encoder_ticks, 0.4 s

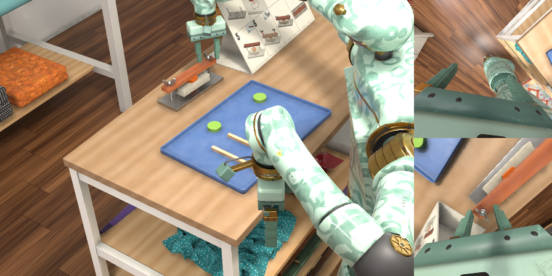R joints 119 64 -113 70 -111 101 -138, 547 -518 83, 1 0 -100, 93 36 1, 45. L joints 143 77 -101 132 164 -132 106, 351 320 220, 0 0 -100, 0 -100 0, 110. Torso joints 228. Base. Camera 347 1202 1098, 10 -79 -61, -99 -8 -6
3400,2780,760,2850,780,3192,477,45,3672,2921,899,3550,3911,552,3252,110,228,0,0,2048

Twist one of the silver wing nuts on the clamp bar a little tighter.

3473,2783,749,2861,748,3278,443,79,3672,2921,899,3550,3912,551,3252,110,228,0,0,2048
